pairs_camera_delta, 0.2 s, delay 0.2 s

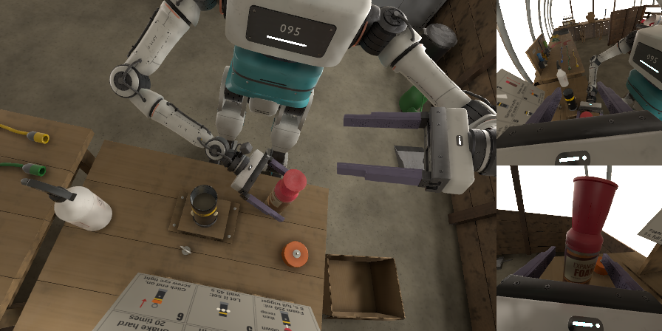R 120 101 776, 81 58 8, -50 76 -42, 116. L 173 -38 458, -92 -9 39, 27 -86 43, 90. Base. Camera 845, 13 -40 -91

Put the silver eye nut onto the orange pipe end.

R: position x=-5 y=-4 z=-2 rotation rx=-0.1 ry=+0.0 rz=+0.0 | L: position x=+0 y=+0 z=+0 | base forward=+0 left=+0 turn_left=+0.0
